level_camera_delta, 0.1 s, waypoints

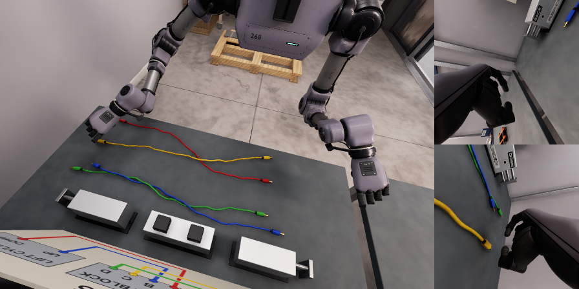R -430 645 508, -66 74 9, -29 -15 -94, 11, tips 16 28 108, 23 65 110, 5 43 74, -11 40 66, -27 38 59. L 506 537 230, 54 79 -30, 32 14 94, 11, tips 16 -28 109, 23 -65 109, 5 -43 74, -11 -40 66, -27 -38 60. Base. Camera 700, 7 79 60, 100 -9 0

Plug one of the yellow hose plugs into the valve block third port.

R500548500500500500499t500500500i500500499m500500499r500499500l500499500 L500500500500500500500i500500500m500500500r500500500l500500500 B500500500
